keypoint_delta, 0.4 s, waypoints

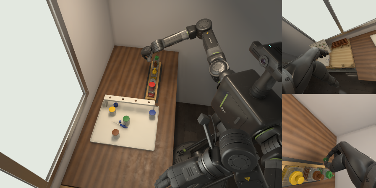R 50 974 1098, 20 94 27, -86 4 50, 3, tips 16 33 124, 17 57 126, 6 45 63, -10 43 56, -22 42 51. L 105 594 140, 0 100 0, 96 0 28, 96, tips 15 12 123, 21 -106 124, 4 -106 125, -13 -107 122, -28 -104 102. Base. Camera 1154, 0 79 61, 100 0 0

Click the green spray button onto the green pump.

R551507576508500485522499489t502513496i501488496m500500501r500500500l500500500 L500500500500500500500500500 B500500500
